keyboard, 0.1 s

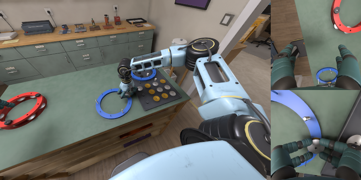R -48 480 370, 0 100 0, 81 0 59, 13, tips 19 -14 108, 19 15 108, -19 15 108, -19 -15 108. L -476 298 114, 0 100 0, -24 0 97, 112, tips 19 66 131, 19 -66 131, -19 -66 131, -19 66 131. Base. Head -26 49. Camera 497, 0 76 65, 100 0 0

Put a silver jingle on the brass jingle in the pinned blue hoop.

R> f2 s1 x13
